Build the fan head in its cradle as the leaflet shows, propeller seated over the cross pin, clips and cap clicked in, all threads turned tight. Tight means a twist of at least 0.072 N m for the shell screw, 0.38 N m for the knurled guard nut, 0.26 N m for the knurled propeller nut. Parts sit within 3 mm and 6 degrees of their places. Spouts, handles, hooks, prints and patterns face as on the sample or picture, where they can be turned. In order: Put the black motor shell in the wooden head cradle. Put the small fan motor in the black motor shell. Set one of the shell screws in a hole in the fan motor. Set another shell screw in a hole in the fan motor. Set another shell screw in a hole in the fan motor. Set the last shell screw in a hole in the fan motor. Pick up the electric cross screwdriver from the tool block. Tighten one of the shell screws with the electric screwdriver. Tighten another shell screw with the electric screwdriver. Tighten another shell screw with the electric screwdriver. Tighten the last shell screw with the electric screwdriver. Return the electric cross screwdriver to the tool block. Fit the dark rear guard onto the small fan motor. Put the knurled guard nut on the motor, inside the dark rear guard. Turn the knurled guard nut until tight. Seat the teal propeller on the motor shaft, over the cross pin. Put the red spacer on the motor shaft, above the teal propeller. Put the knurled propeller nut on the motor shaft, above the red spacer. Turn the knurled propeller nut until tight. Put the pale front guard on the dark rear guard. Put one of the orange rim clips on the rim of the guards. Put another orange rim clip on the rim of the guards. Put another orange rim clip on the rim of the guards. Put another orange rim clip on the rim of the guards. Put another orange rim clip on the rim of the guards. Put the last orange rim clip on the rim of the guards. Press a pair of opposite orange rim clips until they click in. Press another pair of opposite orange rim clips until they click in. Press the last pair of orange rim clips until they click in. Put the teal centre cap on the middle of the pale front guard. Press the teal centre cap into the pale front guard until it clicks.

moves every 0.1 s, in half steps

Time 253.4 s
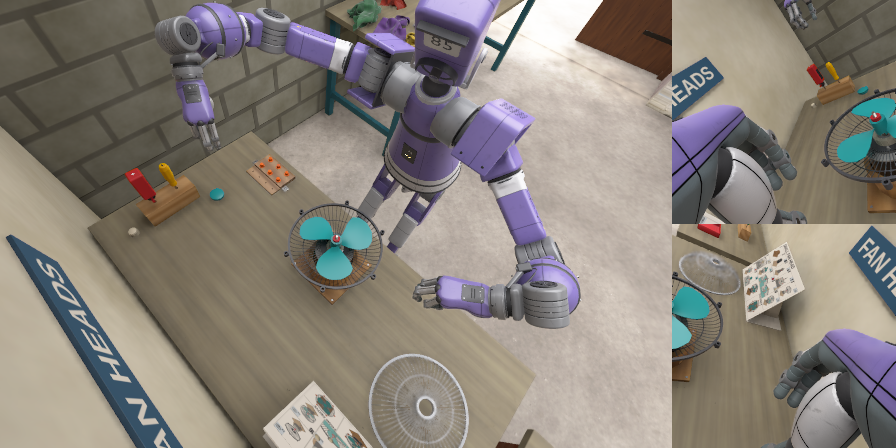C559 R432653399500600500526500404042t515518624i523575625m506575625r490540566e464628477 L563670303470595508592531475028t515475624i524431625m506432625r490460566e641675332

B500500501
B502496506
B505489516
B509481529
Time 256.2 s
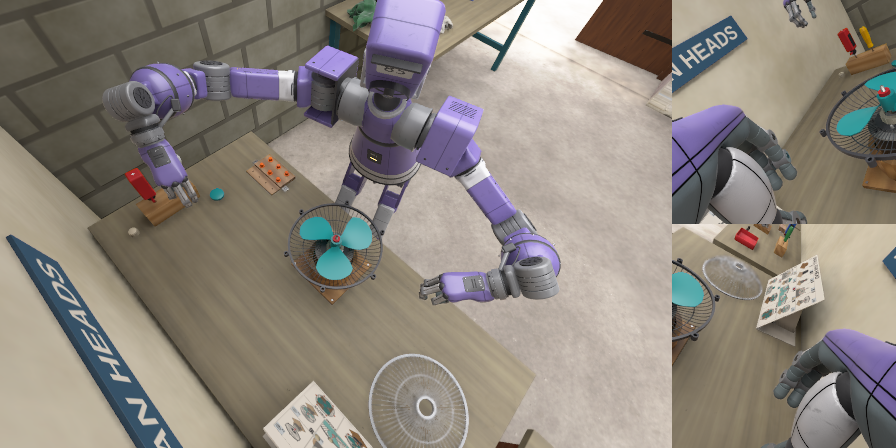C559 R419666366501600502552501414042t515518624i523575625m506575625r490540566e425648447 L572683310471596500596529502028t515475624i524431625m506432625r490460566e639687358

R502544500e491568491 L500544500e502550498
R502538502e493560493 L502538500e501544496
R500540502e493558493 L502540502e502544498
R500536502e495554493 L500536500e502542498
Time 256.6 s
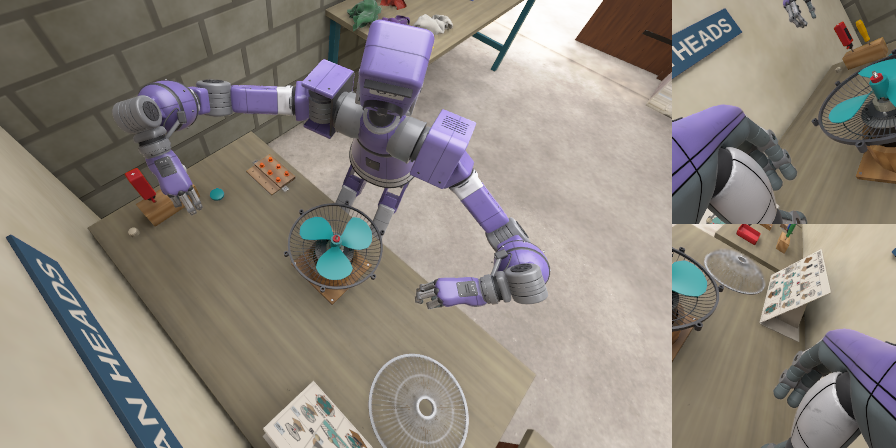C559 R419676366501600501552501414042t515518624i523575625m506575625r490540566e423661446 L572693310471596500596529502028t515475624i524431625m506432625r490460566e640696358

R500536500e495552493 L500536500e502540498
R500534500e495550493 L500534500e502540498
R500540500e497554492 L500540500500500502500e502544500
R502540500e497554492 L500540500e502544498
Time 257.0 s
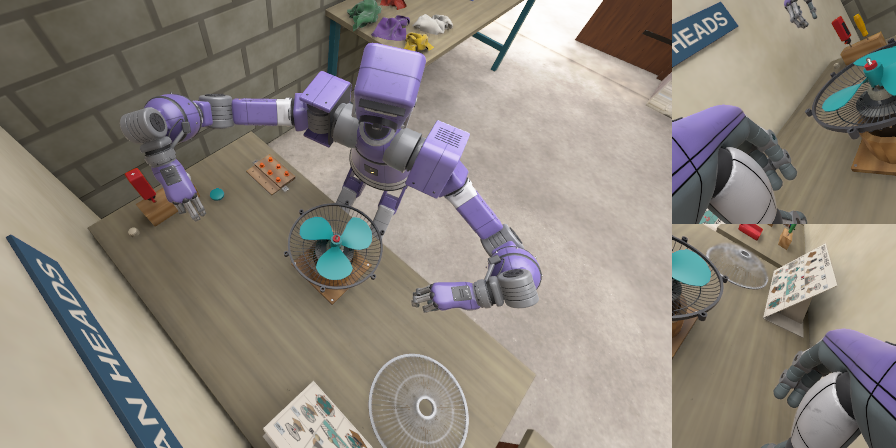C559 R419684366501600501552501414042t515518624i523575625m506575625r490540566e422672444 L572701310470595500595530502028t515475624i524431625m506432625r490460566e640705357

R502542500e497556492 L500542500e500546498
R500542500498500502500e497556494 L500542500e500546498
R500544500e497556494 L500544500e500546500
R500542500e497556492 L500544500e500544500
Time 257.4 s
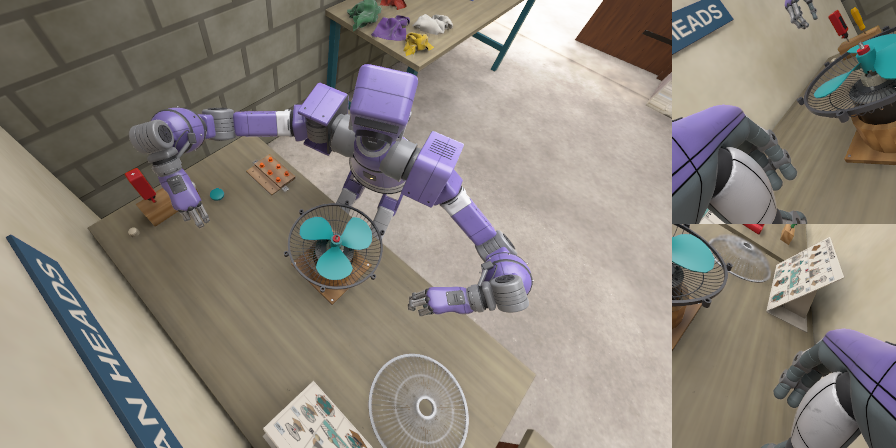C559 R419691366500600501552501414042t515518624i523575625m506575625r490540566e422683443 L572709310470595500595530502028t515475624i524431625m506432625r490460566e640714357

R500540500e499554490 L500542500498500500500e500544500
R500542500e499554490 L500542500e500544500
R500542500e499556490 L500542500e500544500
R500536502e498554488 L500538500e500540498
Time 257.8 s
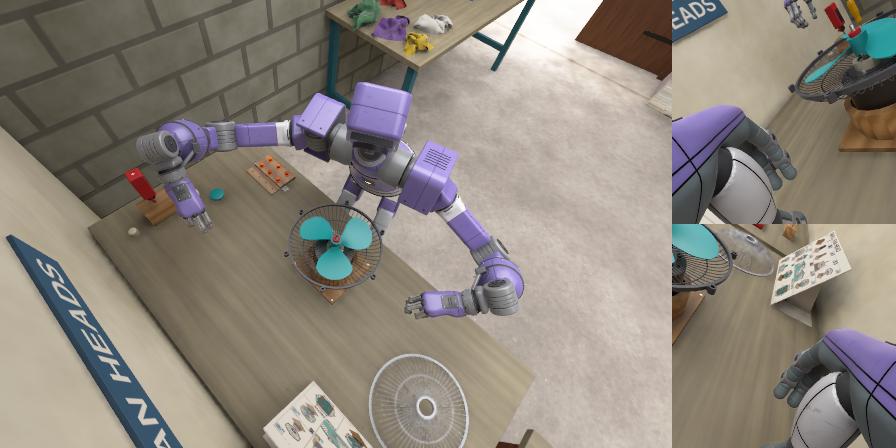C559 R420701366500600501551500414042t515518624i523575625m506575625r490540566e421694441 L572718310470595499595530502028t515475624i524431625m506432625r490460566e640723357

R500528502e498550484 L500528500e501534494
R500512500e500532486 L500514500
Re501514492 L500504502
hold
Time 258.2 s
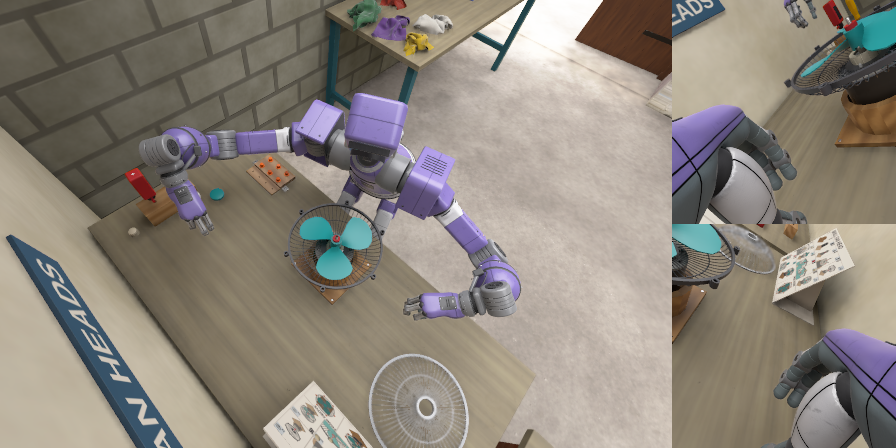C559 R420703366500600500551500414042t515518624i523575625m506575625r490540566e421701438 L572721310470595499595530502028t515475624i524431625m506432625r490460566e640728356

R500504500500500500500
hold
hold
R481492495500516500500
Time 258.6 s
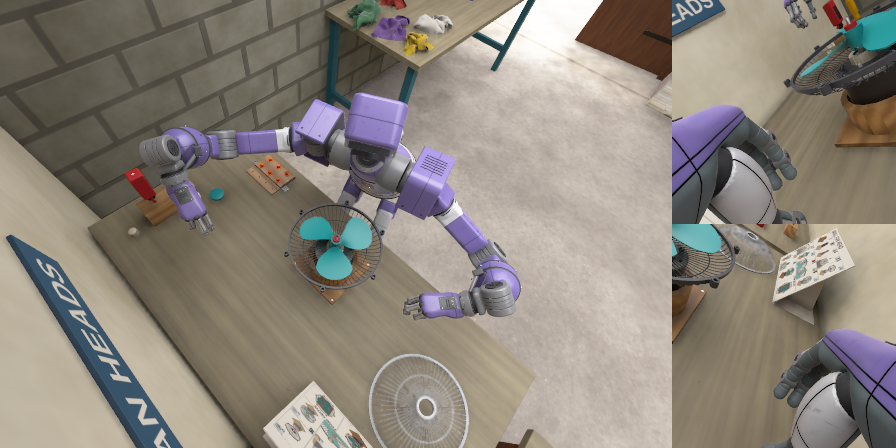C559 R419703366500600500551500414042t515518624i523575625m506575625r490540566e421701439 L572721311470595499595530502028t515475624i524431625m506432625r490460566e640728356

R462486489500530500500
R448494488500538500500
R443508486500540500500
R439518485500542500500
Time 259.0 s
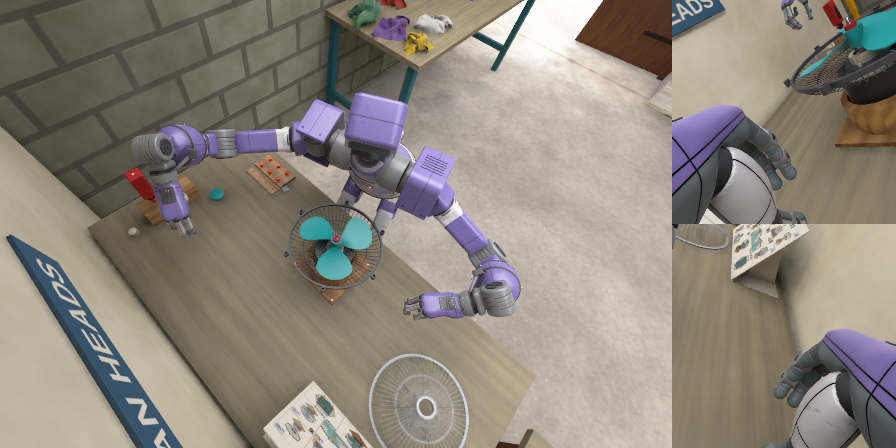C559 R410702364500600501529500404042t515518624i523575625m506575625r490540566e421700438 L572721311470595499595530502028t515475624i524431625m506432625r490460566e640728356

R441520485500542500500
R441524487500542502500
R444524488498540502500
R442524492498540502500
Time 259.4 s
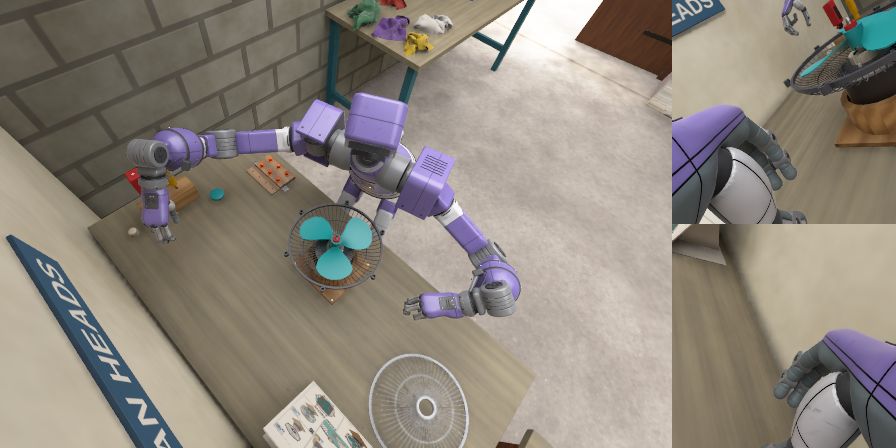C559 R398707361500600500501500400042t515518624i523575625m506575625r490540566e421701439 L572721311470595499595530502028t515475624i524431625m506432625r490460566e640728357

R441524497500540500500
R442524503500540500500
R444524504500540500500
R443524511500540502500
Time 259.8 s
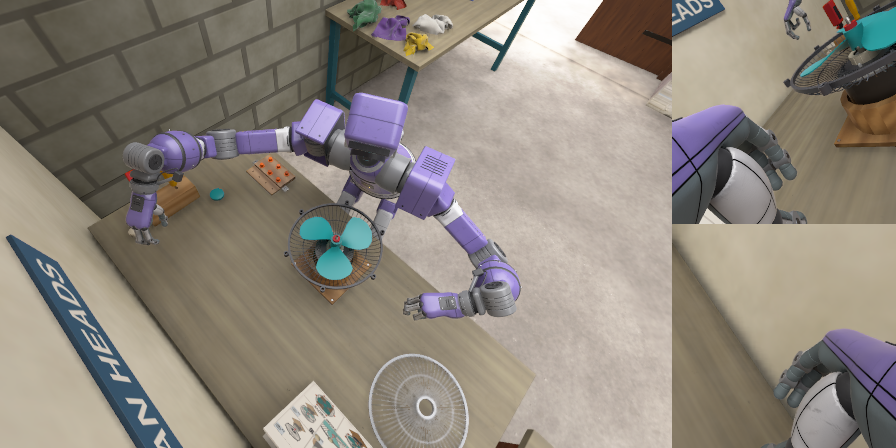C559 R385712361501600500469501405042t515518624i523575625m506575625r490540566e421701440 L572721311470595499595530502028t515475624i524431625m506432625r490460566e640728356

R444524514500540502500
R444526518500540500500
R444526518500542500500
R447524522500542502500
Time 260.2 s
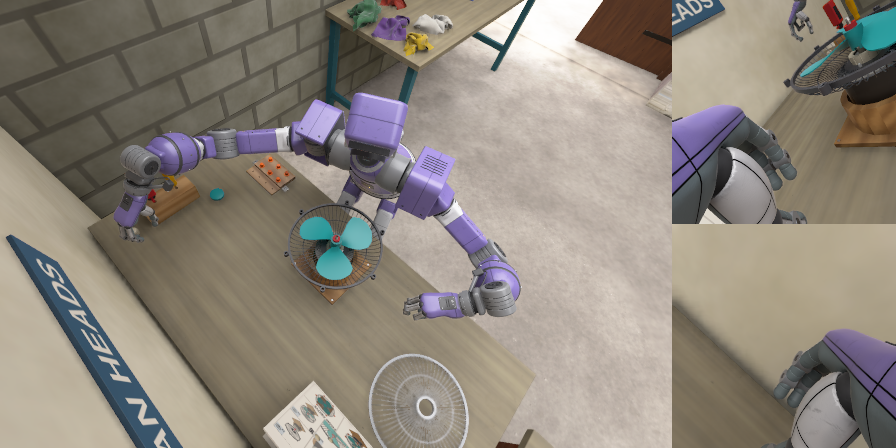C559 R373717365501600500443501418042t515518624i523575625m506575625r490540566e421702441 L572721311470595499595530502028t515475624i524431625m506432625r490460566e640728357

R447522524500540502500
R450524528500540500500
R450524528500540500500
R450524530500540502500
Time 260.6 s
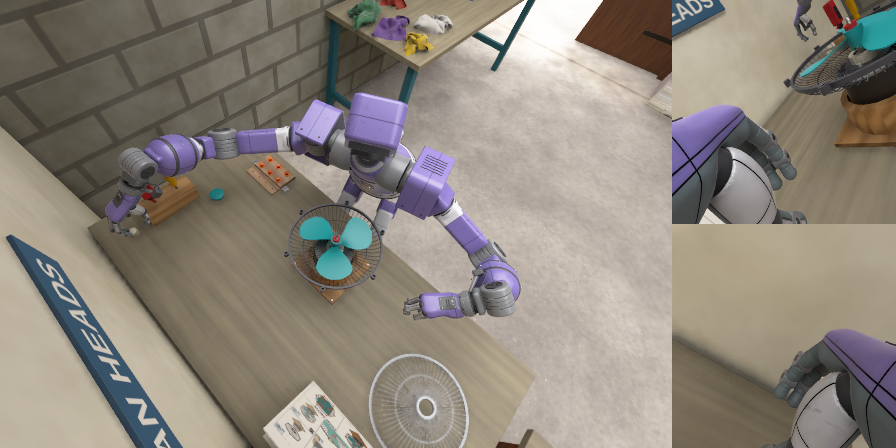C559 R363722371501600500422501437042t515518624i523575625m506575625r490540566e421703442 L572721311470595499595530502028t515475624i524431625m506432625r490460566e640728357

R450524530500540502500
R450528532500542502500
R454530529500542500500
R456534529500540500500
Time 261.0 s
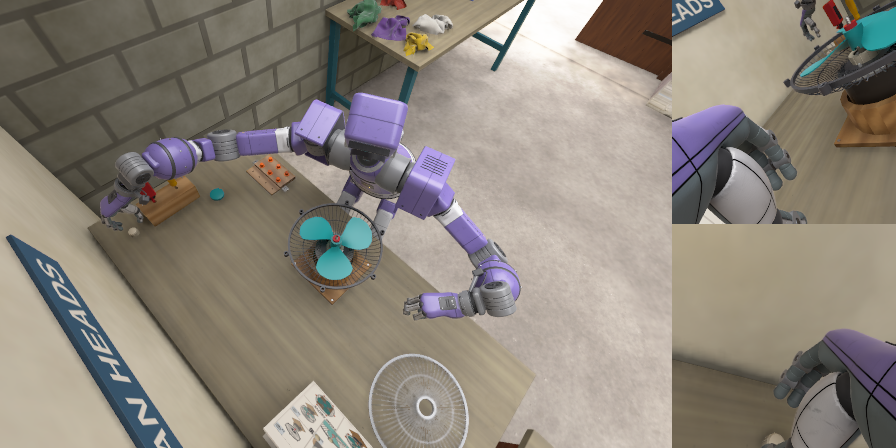C559 R353727377501600500407501463042t515518624i523575625m506575625r490540566e421704441 L572721311470595499595530502028t515475624i524431625m506432625r490460566e640728357

R457538527500540500500e500498488
R459542526500540502500e500502484
R463544524500540502500e503508479
R470552519500540502500e504514475
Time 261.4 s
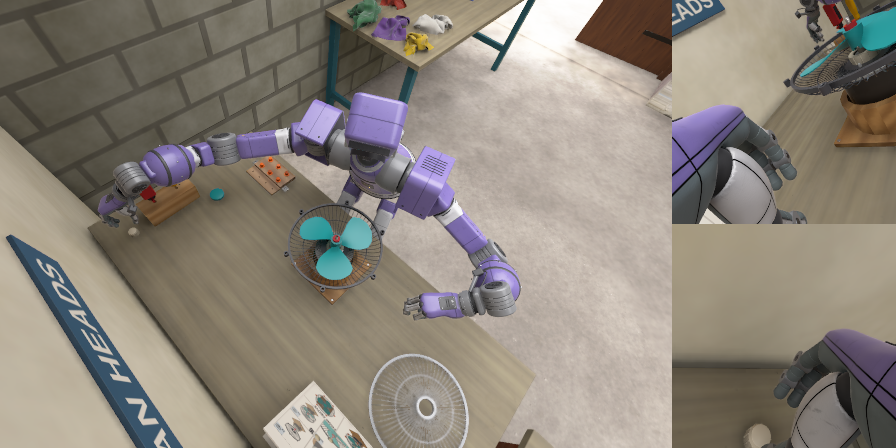C559 R345736382500600499400500490042t515518624i523575625m506575625r490540566e421705437 L572721311470595499595530502028t515475624i524431625m506432625r490460566e640728357

R476556514500540500500e505510469
R483556509502538500500
R491550505502534500500
R496532503500522502500
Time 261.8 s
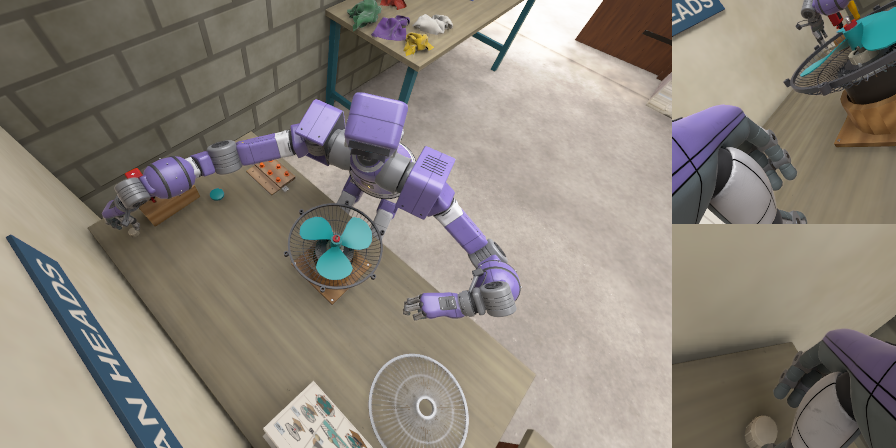C559 R342747384501600500401501515042t515518624i523575625m506575625r490540566e423707430 L572721310470595499595530502028t515475624i524431625m506432625r490460566e640728357

R498514502
hold
hold
R498520500
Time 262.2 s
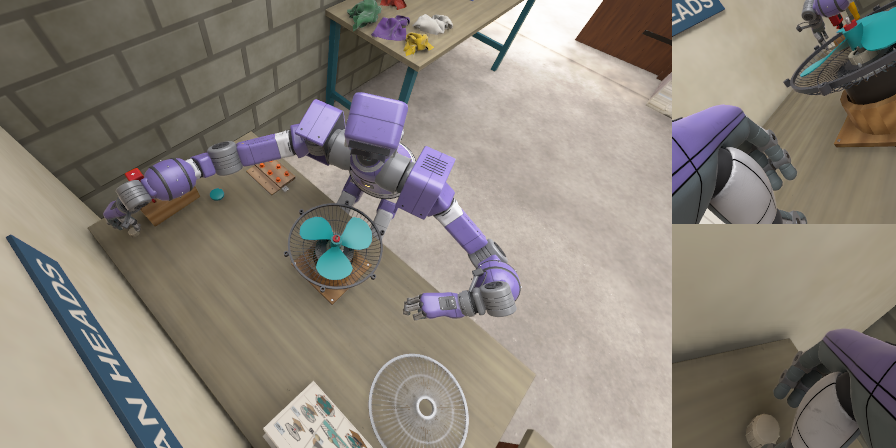C559 R342748384500600500401500517042t515518624i523575625m506575625r490540566e423708430 L572721311470595499595530502028t515475624i524431625m506432625r490460566e640728357

R496540503
R496546503
R498532500
R500516500
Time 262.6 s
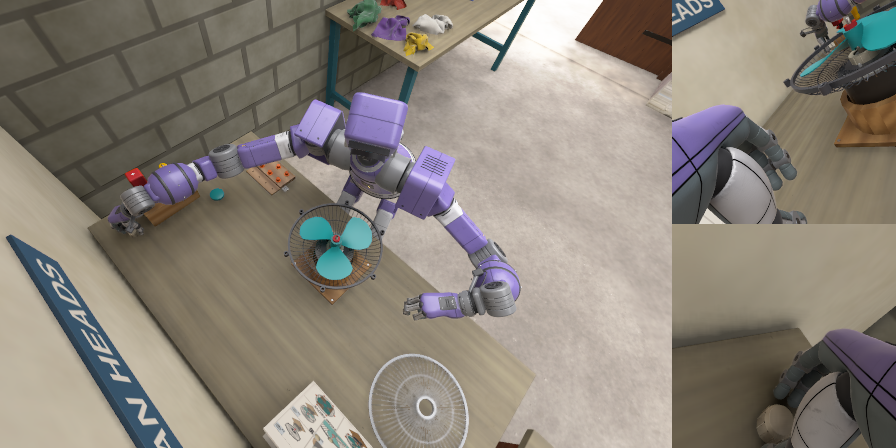C559 R341755384500600500401500517042t515518624i523575625m506575625r490540566e424710429 L572721311470595499595530502028t515475624i524431625m506432625r490460566e640728357

R500506500
hold
Rt500503500i500497500m500497500
Rt500505500i500495500m500495500
Rt500505500
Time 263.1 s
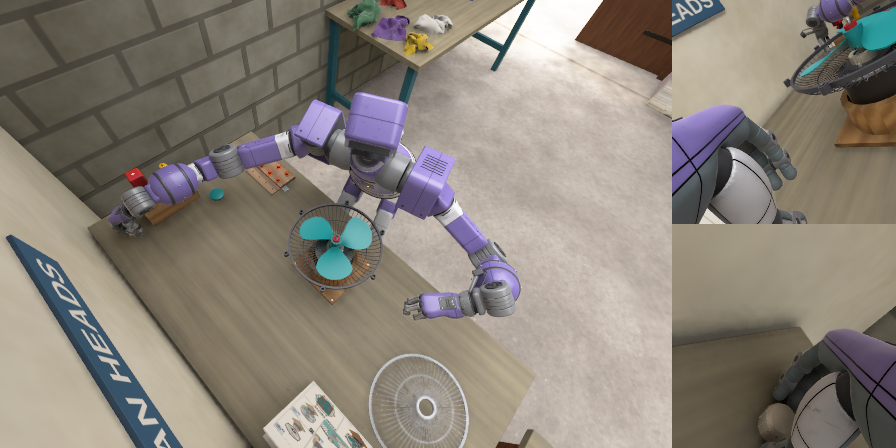C559 R341756384500600500401500517037t515520624i523572625m506573625r490540566e424711429 L572721311470595499595530502028t515475624i524431625m506432625r490460566e640728357

Rt500504500i500495500m500495500
Rt500504500i500495500m500495500
Rt500504500i500495500m500495500
Rt500504500i500495500m500495500
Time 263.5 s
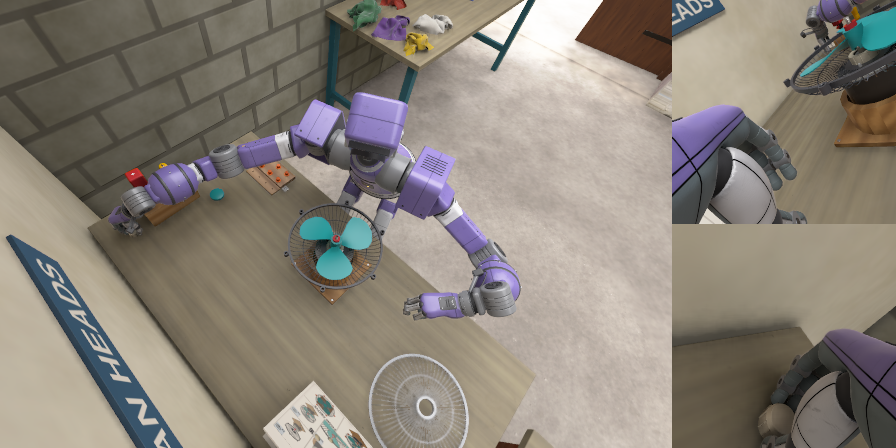C559 R341756384500600500401500517027t515525624i523566625m506567625r490540566e424711429 L572721311470595499595530502028t515475624i524431625m506432625r490460566e640728357

Rt499500500i500495500m500495500
Rt500504499i500498499m500499499
Rt501512497i500497498m500497498r500500498
Rt502520495i499494498m500494497r500500497
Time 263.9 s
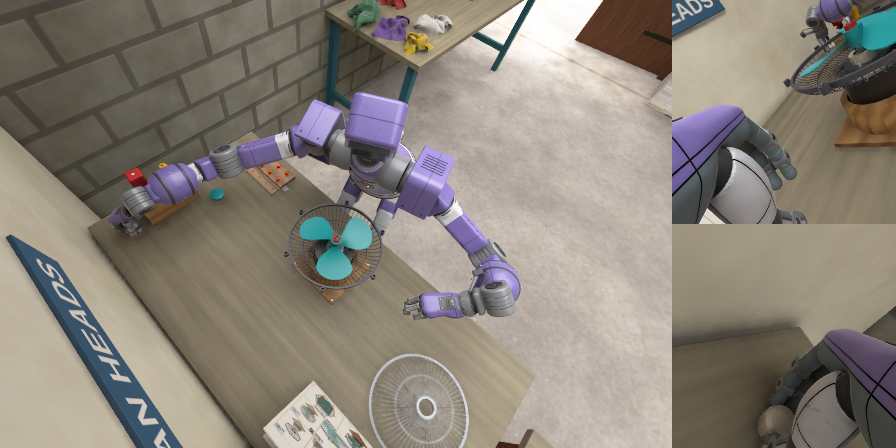C559 R341756384500600500401500517025t515526624i524565625m506565625r490540565e424711429 L572721311470595499595530502028t515475624i524431625m506432625r490460566e640728357

Rt502519495i499492498m500492497
R500496500i499491498m499491497r500500497
R500476500r500500497
R502450498500498500500
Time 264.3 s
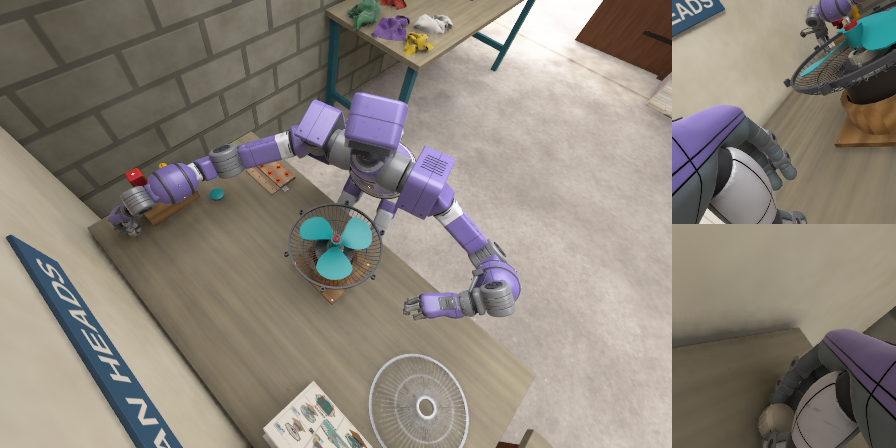C559 R341754384500600500401500517022t515527624i524564625m506565625r490541561e424710429 L572721310470595499595530502028t515475624i524431625m506432625r490460566e640728357

R509428491500486500500t502518495r500500497
R519414479500474500500
R533412467500466500500i498491497r500501497
R546410453500462500500
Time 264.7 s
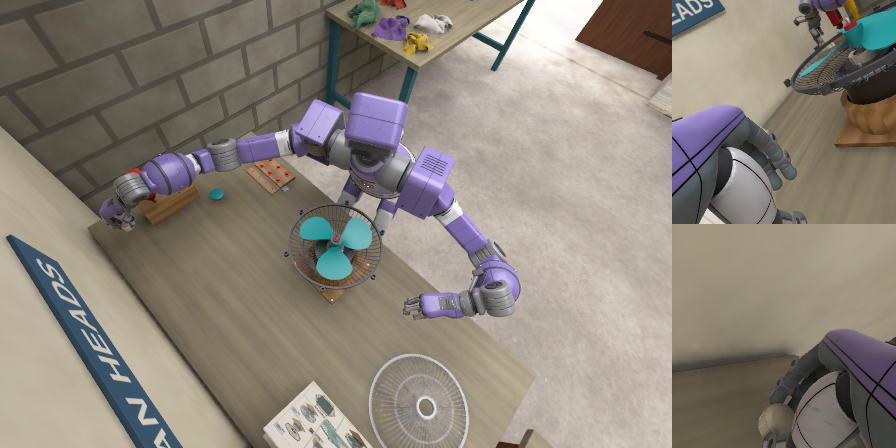C559 R345738380499600499400499502022t515527624i524564625m506565625r490541558e422706432 L572721311470595499595530502028t515475624i524431625m506432625r490460566e640728357

R552420444502460498500
R558422439500460498500r499501499
R561426434500460500500e500474486
R563428436500460500500
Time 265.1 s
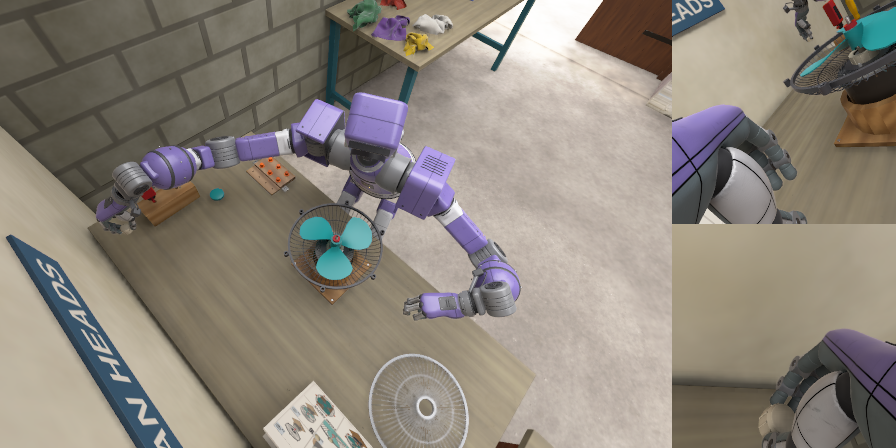C559 R356722368500600500403500474022t515527624i524564625m506565625r490542556e422701431 L572721310470595499595530502028t515475624i524431625m506432625r490460566e640728357

R567428435500460498500
R569432437500460498500
R570432439500460500500
R572434441500460500500
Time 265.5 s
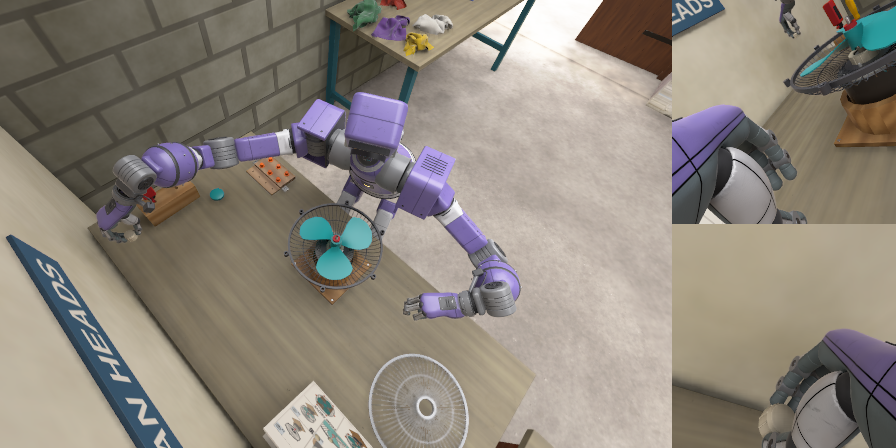C559 R370708355500600500415500448022t515527624i524564625m506565625r490542556e423696425 L572721311470595499595530502028t515475624i524431625m506432625r490460566e640728357

R572436443500462500500
R574436442500462498500
R576436442500460498500
R577438444500460500500
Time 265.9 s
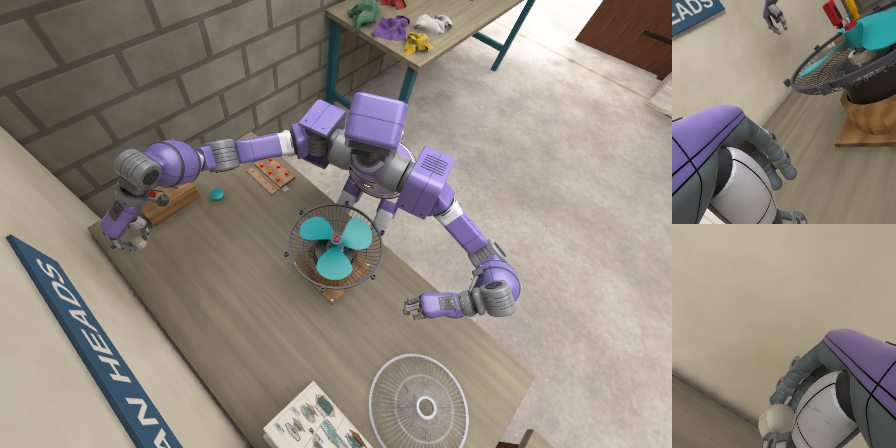C559 R385694344500600500432500426022t515527624i524564625m506565625r490542556e426690416 L572721311470595499595530502028t515475624i524431625m506432625r490460566e640728357

R568446451500466500500e519462465
R551458462500474500500
R529474477500484500500
R511492492
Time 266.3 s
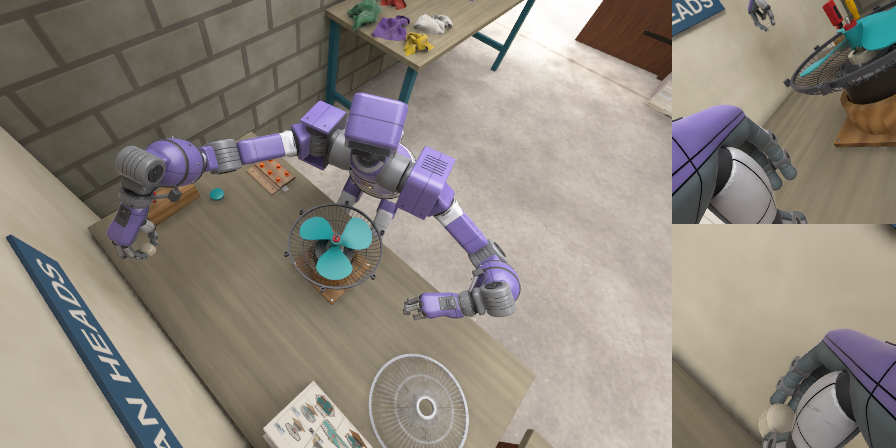C559 R396686336500600500447500415022t515527624i524564625m506565625r490542556e429684410 L572721311470595499595530502028t515475624i524431625m506432625r490460566e640728357

R500500500498500498500
hold
hold
hold
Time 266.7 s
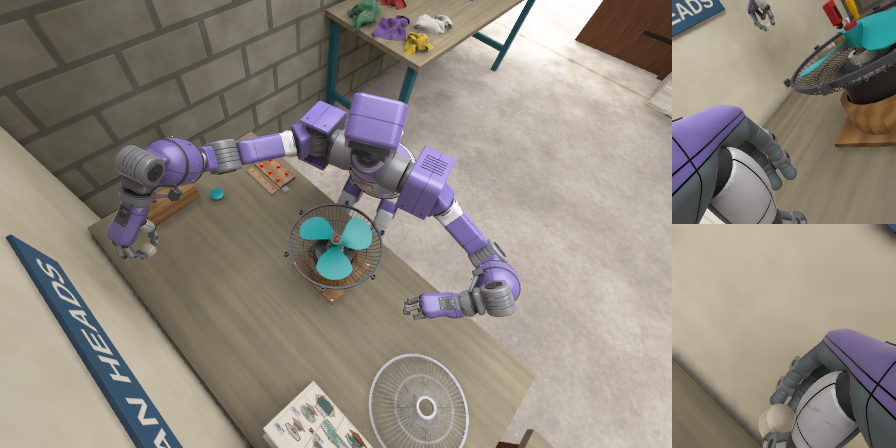C559 R396685336500600499448500415022t515527624i524564625m506565625r490542556e429684410 L572721311470595499595530502028t515475624i524431625m506432625r490460566e640728357

R500492500e503496495 L500494500e500494500
R500482502e507488493 L500482500e500484500
R502468502e509476491 L500470500498500500500e500472500
R500460502e511466492 L500460500e500462500
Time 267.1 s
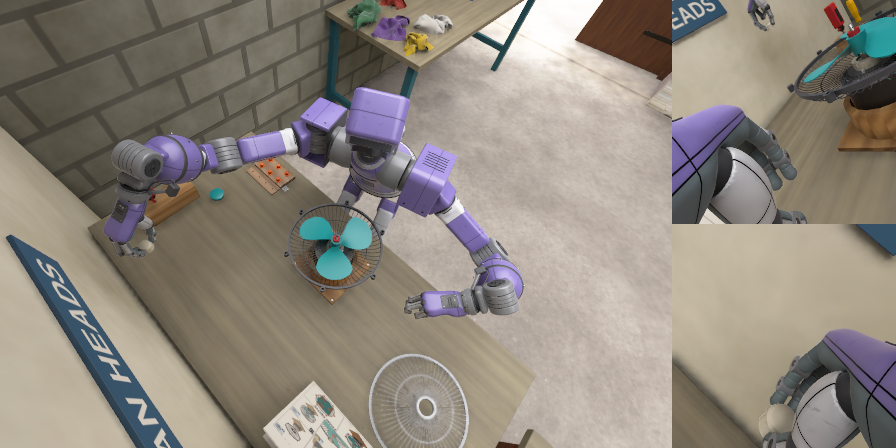C559 R396682336500600499448500415022t515527624i524564625m506565625r490542556e430681409 L572718311470595499595531502028t515475624i524431625m506432625r490460566e640725356

R500450500500500502500e513454490 L500450500e502452500
R500442500e515446490 L500442500e503446495
R500448500e513450492 L500448500e502452498
R502454500e509456495 L502456500e500458500
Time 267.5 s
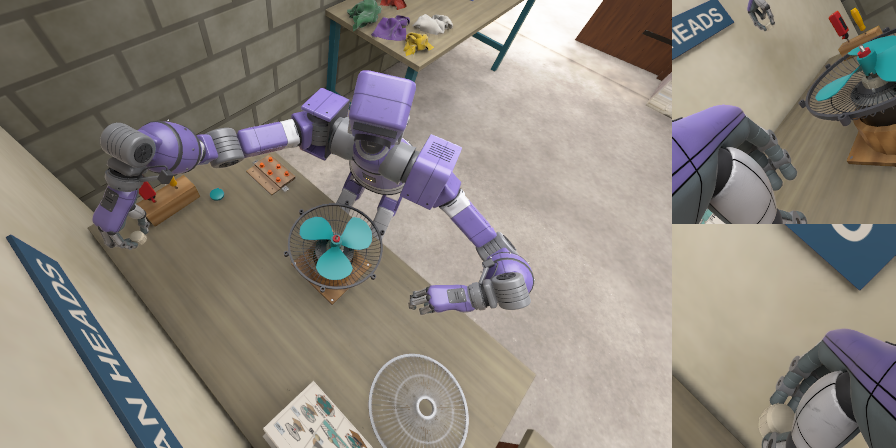C559 R397670336500600499448499415022t515527624i524564625m506565625r490542556e433671407 L572706311469595499595531502028t515475624i524431625m506432625r490460566e640714356

R500458500e508456497 L500458500e500458502
R500456500e510454497 L500458500e500456502
R500452500e510450499 L500452500e500454502
R500452500498500500500e510450499 L500454500e500454502
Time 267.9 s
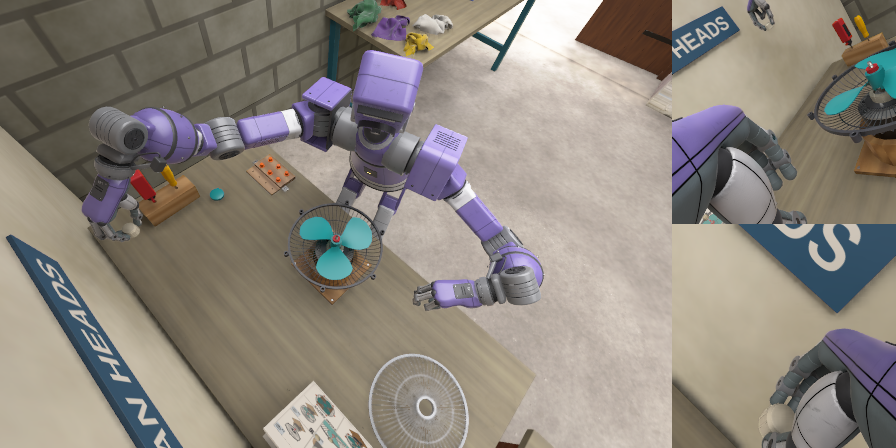C559 R397660336500600499448499415022t515527624i524564625m506565625r490542556e435662406 L572696311469595498595531502028t515475624i524431625m506432625r490460566e640705356

R500450500e510450499 L500452500498500502500e500454502
R500456500e510452499 L500456500e500456502
R500458502t501518495m501492497r500501499e510452501 L500458500e498458502
R500456502e512450500 L500456500e498454502
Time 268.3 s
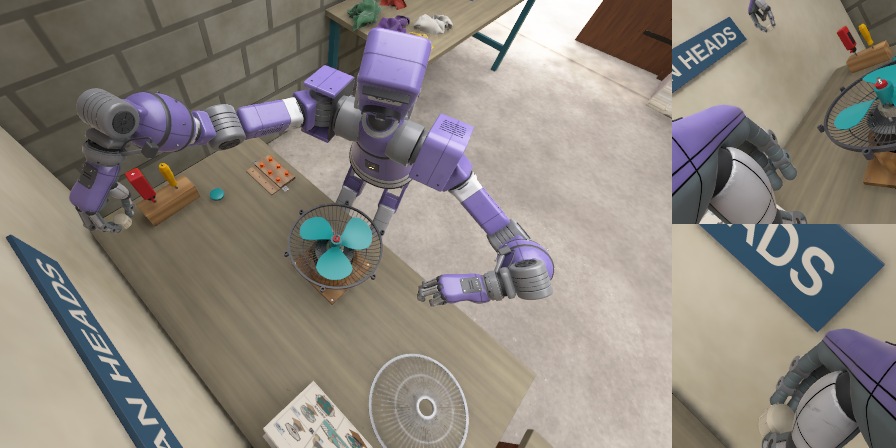C559 R397651336500600499448499415022t515527624i524564625m506565625r489543556e437652406 L572687310468595498595532501028t515475624i524431625m506432625r490460566e640696356

R500450500e514444500 L500454500e498452502
R500458500e514448502 L500458502e499454504
R500454500e516442502 L500454500e499450504
R500456500e519440503 L500456500e499450504
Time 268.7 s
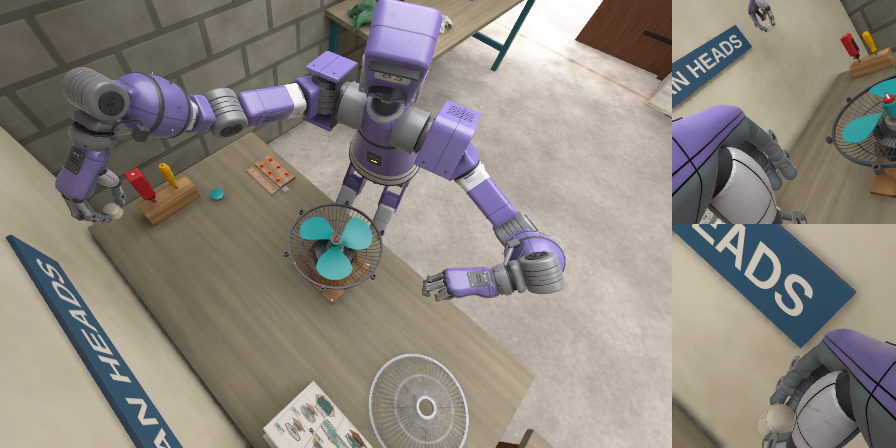C559 R397641336500600498448498415022t515527624i524564625m507565625r489543555e440640406 L572678311468595498595532501028t515475624i524431625m506432625r490460566e640686357

R500460498e522440501 L500458500e497452505
R500472498e523446503 L500470500502500498500e495458509
R499488496502500500500e521458503 L500482498e496466511
R497502496e512480498 L500498498
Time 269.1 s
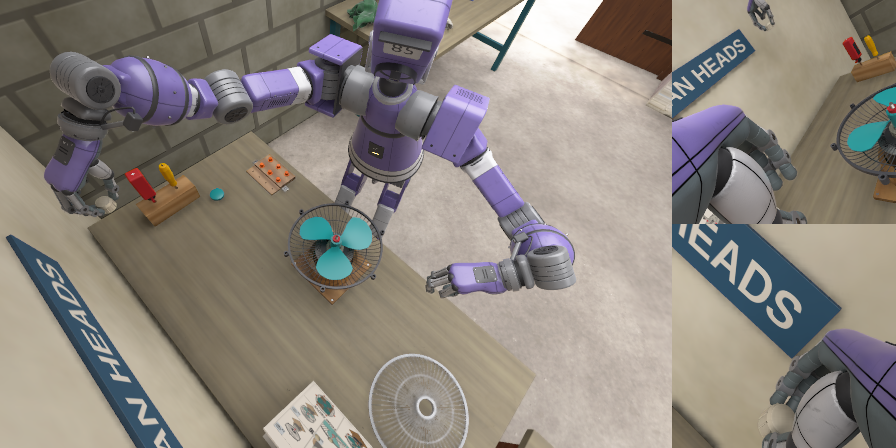C559 R397636336500600499448499415022t515527624i524564625m507565625r489543555e445629407 L572672310469595498595531502028t515475624i524431625m506432625r490460566e639678359

R497512496502500500500 L500506498502500500500
hold
hold
L500494502
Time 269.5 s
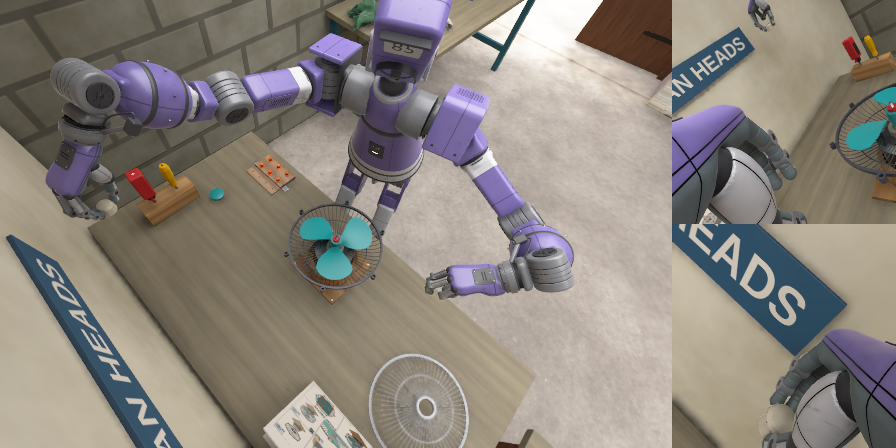C559 R396638335500600500448500415022t515527624i524564625m507565625r489543555e445629406 L572673310469595499595531502028t515475624i524431625m506432625r490460566e639678359

hold
B498503495
B496510485
B492518472
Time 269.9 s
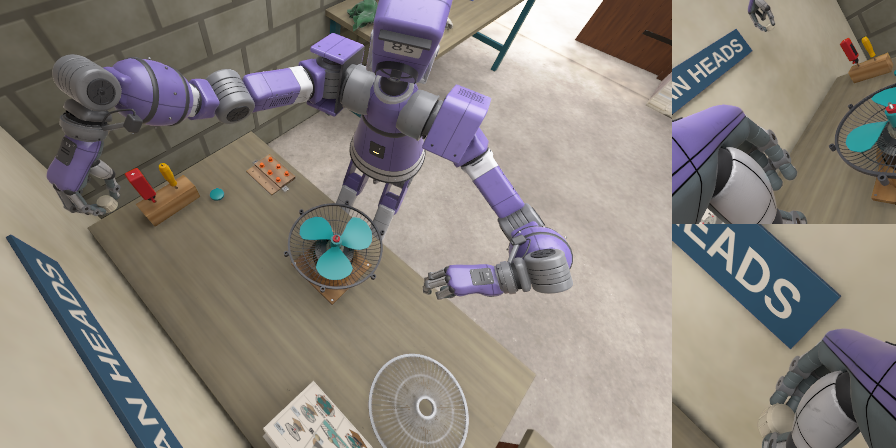C559 R395638340500600500446500416022t515527624i524564625m507565625r489543555e446629408 L570673310470595500595530499028t515475624i524431625m506432625r490460566e639677357

B489526461
Rt503518495 B486531454
B485534449
B485534449
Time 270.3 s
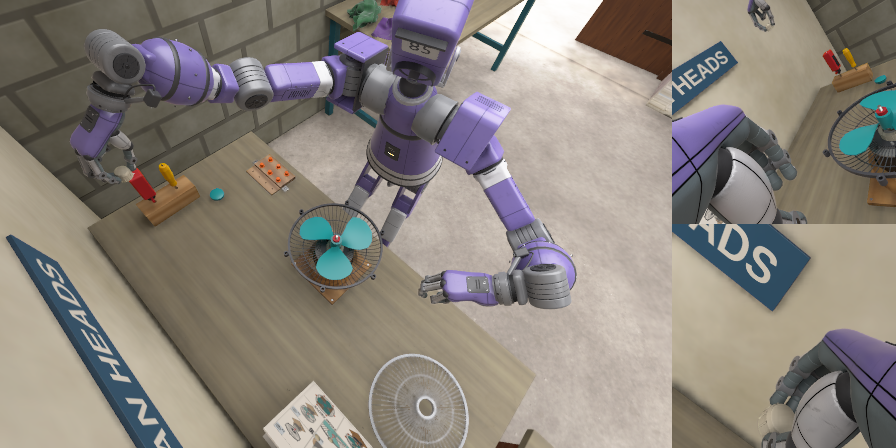C559 R398637359500600500435499424023t516527624i524564625m507565625r489543555e456629420 L567673307470595504594530487028t515475624i524431625m506432625r490460566e641677346

B486533451
B488528458
B491522466
B494514478
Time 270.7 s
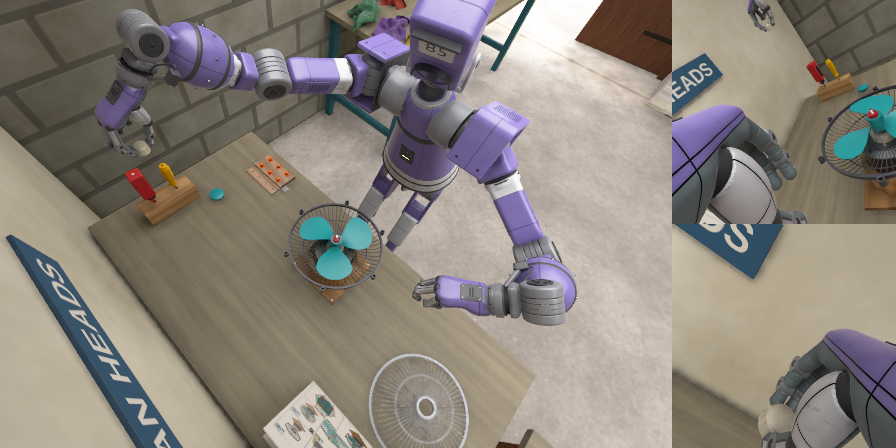C559 R402637376499600500427499432023t516527624i524564625m507565625r489543555e467629430 L564673304470595507592531476028t515475624i524431625m506432625r490460566e641677334

hold
hold
hold
hold
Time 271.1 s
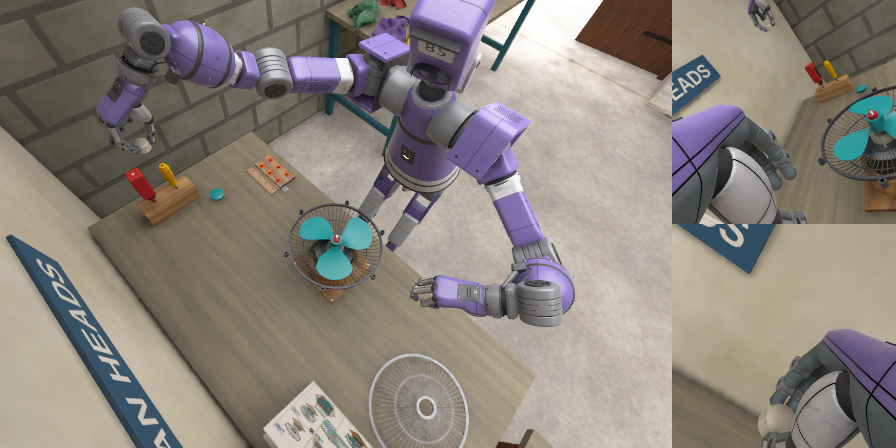C559 R401638377500600500426500432023t516527624i524564625m507565625r489543555e468629432 L563673305470595508592531475028t515475624i524431625m506432625r490460566e641677332

L502500500
hold
hold
hold
hold
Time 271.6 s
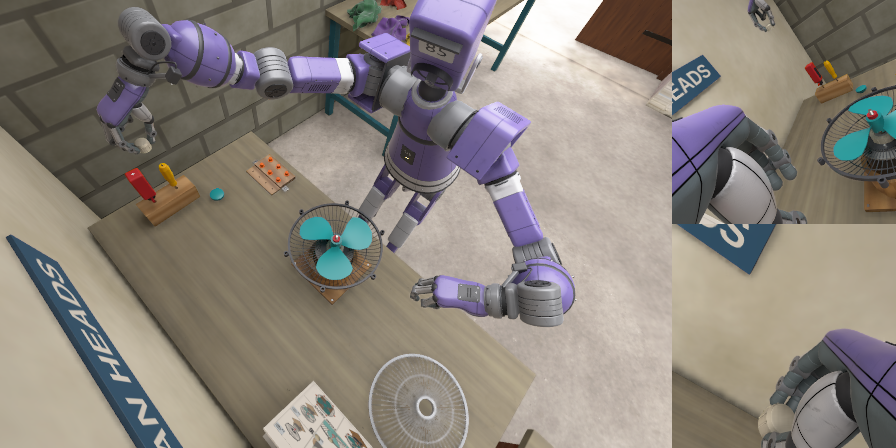C559 R401637377500600500426500432023t516527624i524564625m507565625r489543555e468629432 L563673305470595508592531475028t515475624i524431625m506432625r490460566e641677333

Re497496509
Re494492515
Re495488519
Re495488519
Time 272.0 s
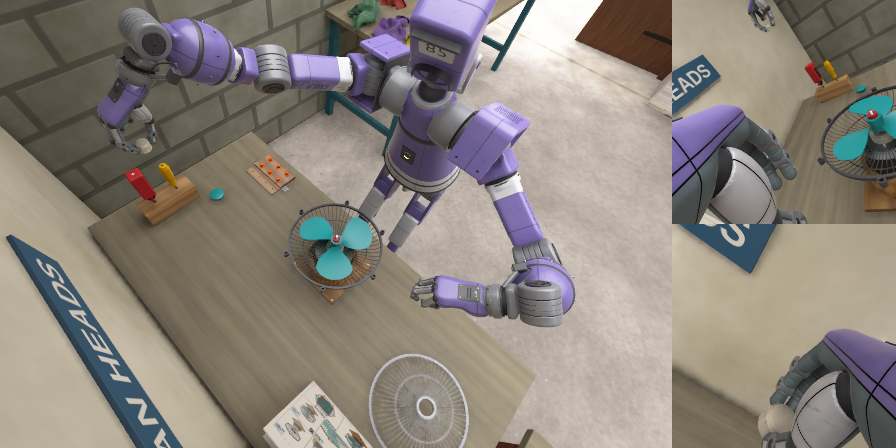C559 R402637377500600500426500432023t516527624i524564625m507565625r489543555e467628434 L563673305470595508592531475028t515475624i524431625m506432625r490460566e641678332

Re497486519
Re496488517
Re498484516
Re498484514
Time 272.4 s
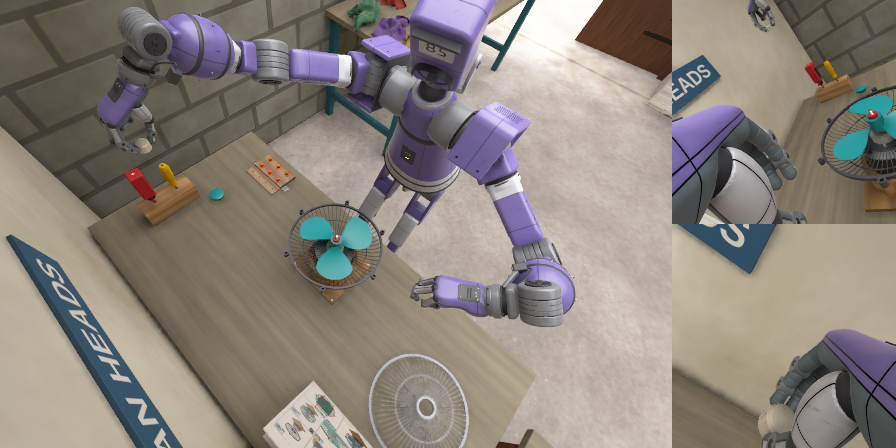C559 R402638377500600500426500432023t516527624i524564625m507565625r489543555e467625437 L563673304470595508592531475028t515475624i524431625m506432625r490460566e641677332

Re500482514
hold
Re501488508
hold
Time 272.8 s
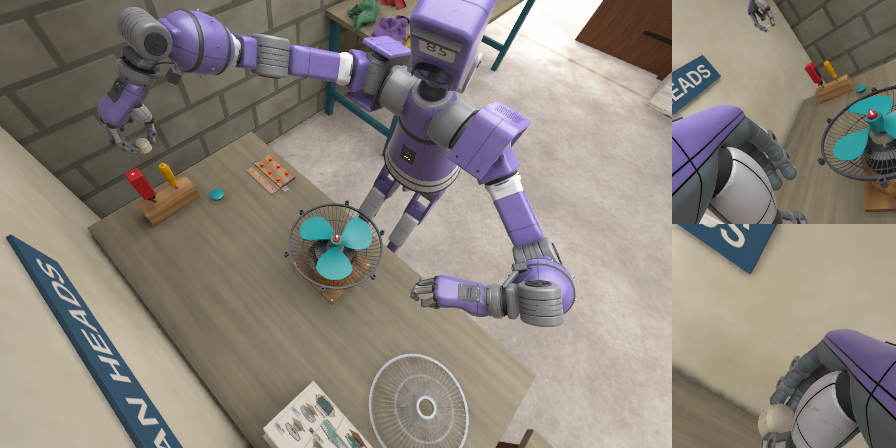C559 R402638377500600500426500432023t516527624i524564625m507565625r489543555e467622439 L563673304470595508592531475028t515475624i524431625m506432625r490460566e641677333

hold
hold
R523498480500486500500
R549496460500472500500
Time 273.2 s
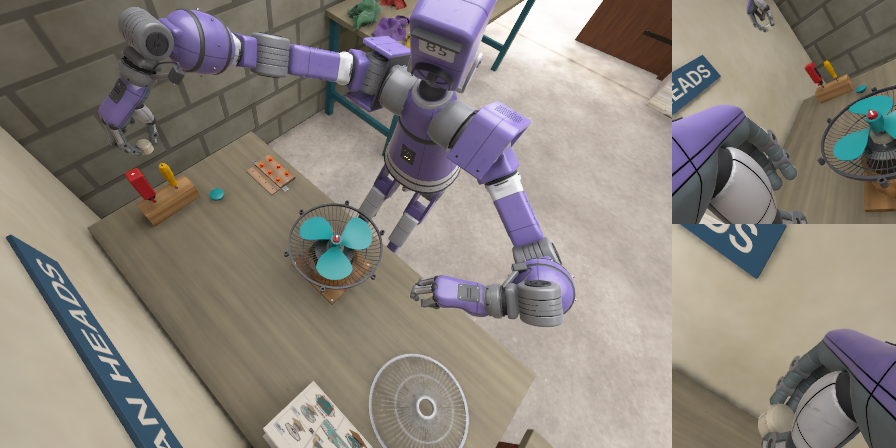C559 R404637374500600500431500428023t516527624i524564625m507565625r489543555e467622440 L563673305470595508592531475028t515475624i524431625m506432625r490460566e641677333

R567494446500464500500
R568492443500462500500
R572492441500460500500
R572492441500458500500
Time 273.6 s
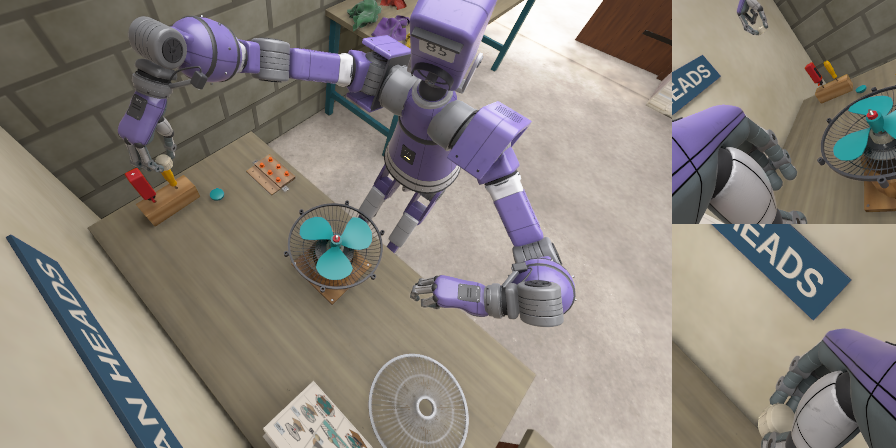C559 R417636364499600500450499414023t516527624i524564625m507565625r489543555e467623437 L563673305470595508592531475028t515475624i524431625m506432625r490460566e641677333

R570492443500460500500
R572492441500460498500
R572494443500460498500
R571494445500460500500
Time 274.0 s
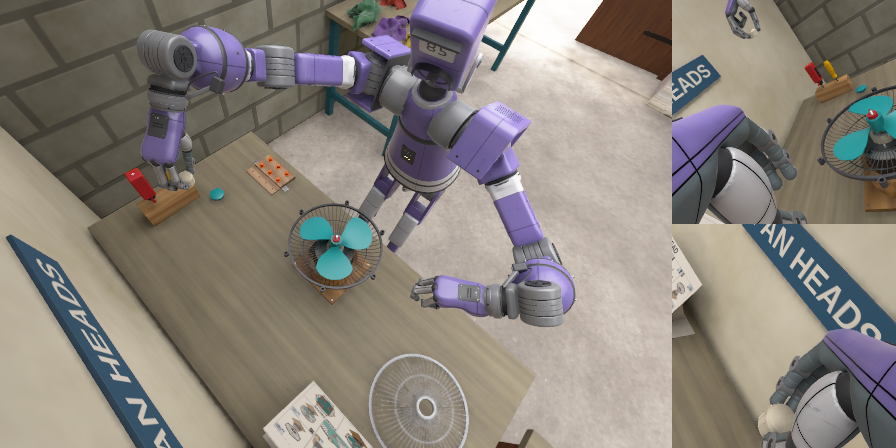C559 R433634351500600500480500402023t516527624i524564625m507565625r489543555e471622429 L563673304470595508592531475028t515475624i524431625m506432625r490460566e641677333

R575496446500460500500
R575500450500460500500e525492462
R578506454500460500500e520496471
R579510460500460500500
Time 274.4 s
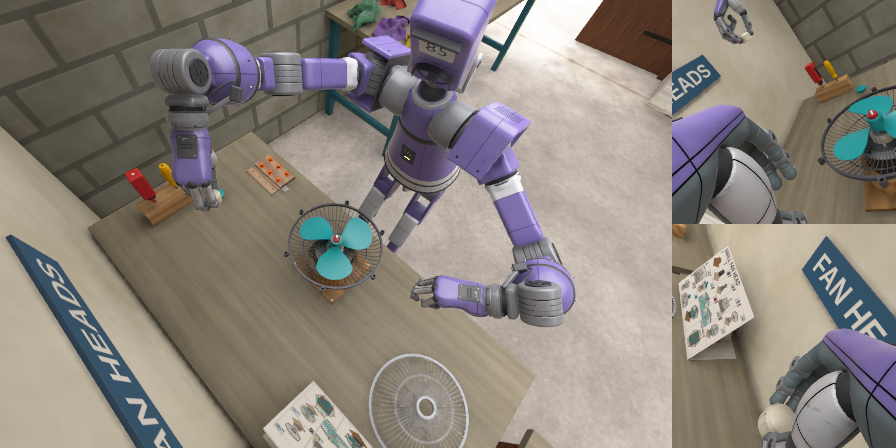C559 R449635341499600500508500400023t516527624i524564625m507565625r489543555e476621421 L563673304470595508592531475028t515475624i524431625m506432625r490460566e641677333

R582516468500460498500
R583520475500460498500
R582528484500460500500
R584534492500460500500
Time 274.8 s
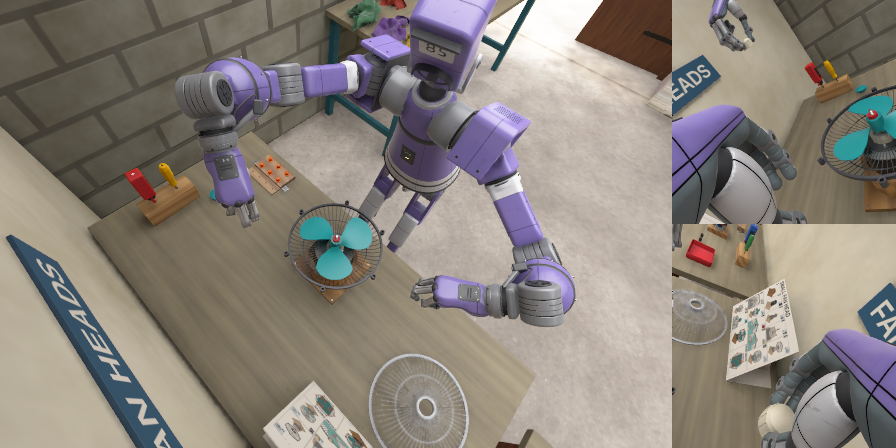C559 R466640336499600500537500407023t516527624i524564625m507565625r489543555e477626418 L563673304470595508592531475028t515475624i524431625m506432625r490460566e641677332

R579538502500462498500
R576544511500460498500
R574548521500460500500
R571550528502460500500
